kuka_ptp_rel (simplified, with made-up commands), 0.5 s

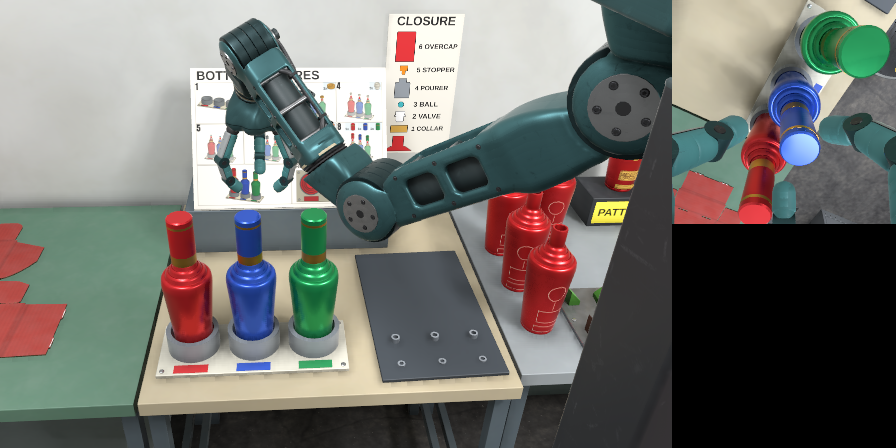R joints -44 46 88 -31 -104 -144, 497 326 340, 0 1 -100, -99 15 0, 58, tips 0 -38 152, 32 19 152, -32 19 153. Torso joints 754. Base. Camera -422 391 839, 82 -18 -54, -19 -98 2

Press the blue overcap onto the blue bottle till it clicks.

PTP_REL {A1 6.63, A2 -0.19, A3 -3.02, A4 3.83, A5 5.23, A6 -2.85}
GRIP(60.0)
SET_index({index_x 1.3, index_y 0.6, index_z 0.1})
SET_middle({middle_x -1.0, middle_y -0.3, middle_z -0.8})
